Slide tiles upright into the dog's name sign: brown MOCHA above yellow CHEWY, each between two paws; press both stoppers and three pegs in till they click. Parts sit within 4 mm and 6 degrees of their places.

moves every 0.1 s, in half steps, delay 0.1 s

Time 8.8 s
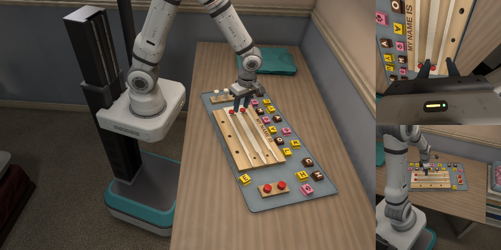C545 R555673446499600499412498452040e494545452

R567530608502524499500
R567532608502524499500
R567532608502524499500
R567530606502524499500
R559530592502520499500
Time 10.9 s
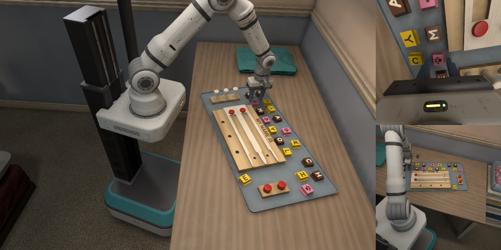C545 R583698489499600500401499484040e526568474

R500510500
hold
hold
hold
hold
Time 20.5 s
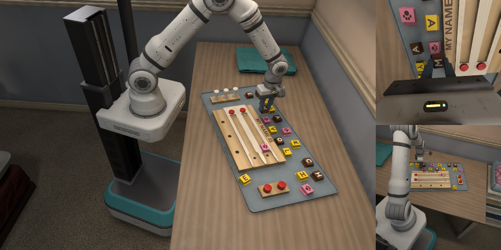C545 R586687460499600500403499476027e522562458

R493498364
R494500363
R493502364
R493502364
R493502364497500499500
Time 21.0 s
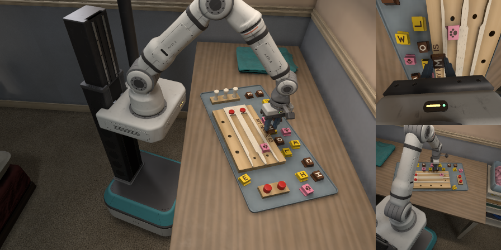C545 R584686426499600500403499476027e520562441

R494506368
R494520383
R495530406
R497530441
R498520468
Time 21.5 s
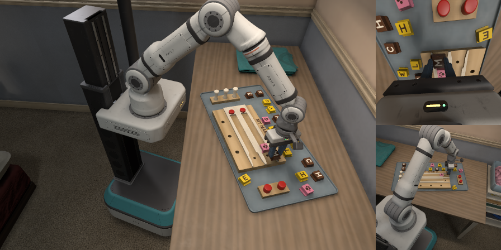C545 R583690395499600500403499476027e521568425

R500508489
hold
R500500500
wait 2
R500502500500502500500
R499506503
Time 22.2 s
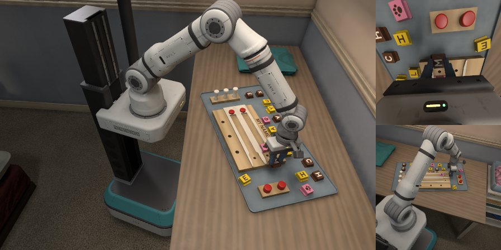C545 R583692391499600499403499476027e522570422

R498514510
R495520519
R494518531
R491510541
R487504547503500501500
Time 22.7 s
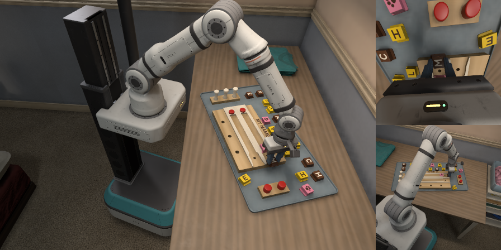C545 R582696396499600499403499476027e523571423

R487504547
R489504546
R489504546
R490502543
R490502537
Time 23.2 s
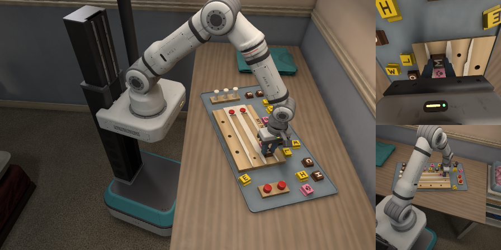C545 R579696407499600500403499476027e523568429

R494502526
R496500517500500500512
hold
R499500503
hold
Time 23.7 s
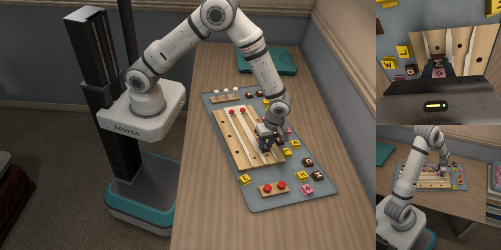C545 R578696412499600500403499477031e522566432

R500500500
hold
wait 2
R500490500
R503480503
R516464513
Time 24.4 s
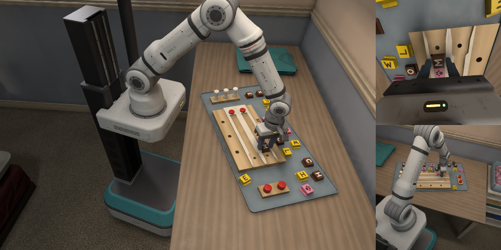C545 R578695412499600500403499477039e522566432

R532458524
R558470539
R574492551500498500500
R577518554
R569530549
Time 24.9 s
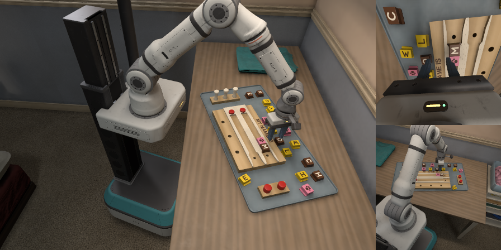C545 R590689420499600500403499476039e524566437

R546530533
R525520518
R509508505
R503502501
hold
